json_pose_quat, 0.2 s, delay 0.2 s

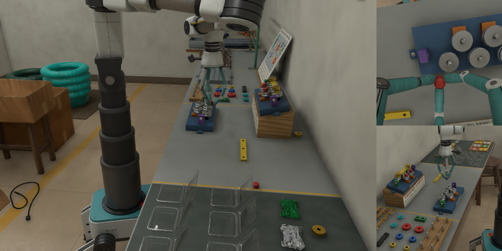R 382 -45 110, 2 0 -100, 82 57 1, 13, tips 0 -13 199, 12 7 199, -10 6 199. Base. Camera 102 -1157 544, 15 89 -42, 99 -16 0
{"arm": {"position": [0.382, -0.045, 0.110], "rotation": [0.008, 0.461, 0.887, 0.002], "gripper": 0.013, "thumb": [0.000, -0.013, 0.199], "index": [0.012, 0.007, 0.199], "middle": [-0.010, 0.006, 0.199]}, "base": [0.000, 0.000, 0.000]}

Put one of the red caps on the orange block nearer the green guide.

{"arm": {"position": [0.362, 0.058, 0.113], "rotation": [0.006, 0.461, 0.887, 0.004], "gripper": 0.000, "thumb": [0.000, -0.005, 0.196], "index": [0.001, -0.001, 0.195], "middle": [0.001, 0.000, 0.195]}}
